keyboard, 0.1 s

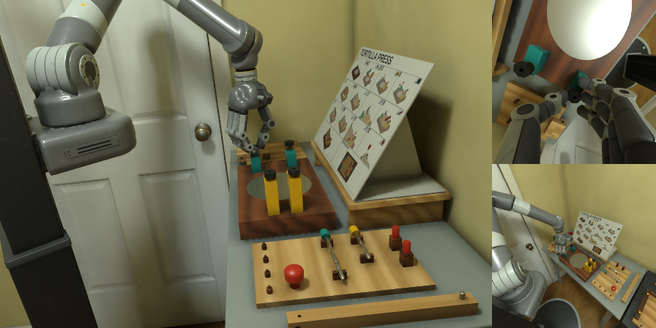R -16 338 1023, 0 100 0, -87 0 -50, 21, tips 0 -22 176, 30 16 177, 0 22 178, -30 17 177. Base. Camera 461, -4 36 93, 99 11 0

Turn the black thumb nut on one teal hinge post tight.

> r1 x2 thumb 0 -4 1 middle 0 4 1
